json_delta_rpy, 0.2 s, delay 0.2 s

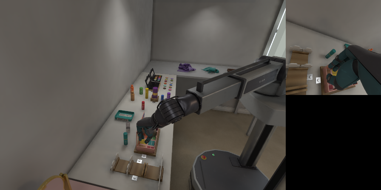R 677 387 907, 2 1 -100, 80 -60 1, 14, tips 15 33 122, 23 61 123, 6 62 123, -8 31 78, -18 32 71. Base. Camera 602 887 1391, 15 -88 -46, -98 -18 2

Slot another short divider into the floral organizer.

{"arm": {"position": {"x": 14.3, "y": 11.0, "z": -9.5}, "rotation": {"roll": -0.4, "pitch": 0.1, "yaw": 7.9}}}
